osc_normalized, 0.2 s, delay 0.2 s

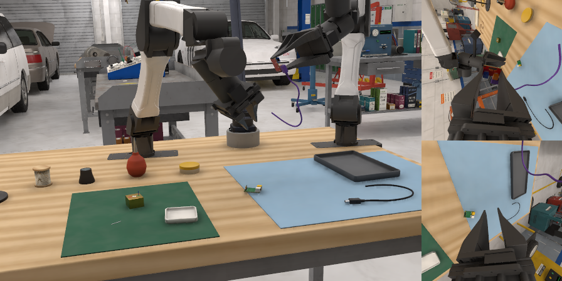R 373 -45 142, -16 58 -80, -18 78 60, 24. L 273 45 260, 40 -81 -44, -8 44 -89, 34. Camera 1370 -215 341, -97 8 -23, 9 100 -3

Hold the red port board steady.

[-0.026, 0.100, -0.003, 0.060, 0.038, 0.024, 0.36, 0.057, 0.039, -0.182, 0.211, -0.257, -0.227, 0.20]
